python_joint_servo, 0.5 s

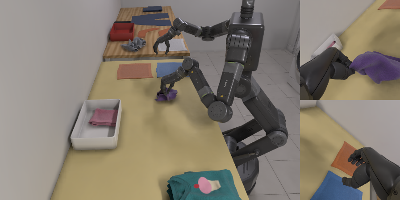R joints 54 39 -47 112 44 -79 33, 512 -135 183, 8 3 -100, 93 36 9, 50, tips 15 14 124, 21 80 125, 4 79 125, -13 80 122, -28 82 109. L joints 5 38 -22 140 5 -93 49, 371 233 96, 13 2 -99, -97 -20 -13, 0, tips 15 -40 125, 21 -53 126, 3 -46 124, -13 -47 122, -27 -49 109. Torso joints 303. Base. Camera 32 1433 823, 29 -80 -53, -94 -33 -3
right.servo_j([0.941, 0.678, -0.824, 1.949, 0.765, -1.375, 0.571])
right.gripper.move(0.050)
right.move_thumb(0.015, 0.014, 0.124)
right.move_index(0.021, 0.080, 0.125)
right.move_middle(0.004, 0.079, 0.125)
right.move_ring(-0.013, 0.080, 0.122)
right.move_little(-0.028, 0.082, 0.109)
left.servo_j([0.089, 0.655, -0.378, 2.441, 0.085, -1.619, 0.857])
left.gripper.move(0.000)
left.move_thumb(0.015, -0.040, 0.125)
left.move_index(0.021, -0.053, 0.126)
left.move_middle(0.003, -0.046, 0.124)
left.move_ring(-0.013, -0.047, 0.122)
left.move_little(-0.027, -0.049, 0.109)
torso.move(0.303)
base.move(0.000, 0.000, 0.000)

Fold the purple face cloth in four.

left.servo_j([0.096, 0.654, -0.379, 2.451, 0.082, -1.631, 0.854])
left.move_thumb(0.021, -0.080, 0.102)
left.move_index(0.019, -0.028, 0.114)
left.move_middle(0.005, -0.037, 0.119)
left.move_ring(-0.013, -0.048, 0.122)
left.move_little(-0.028, -0.050, 0.109)
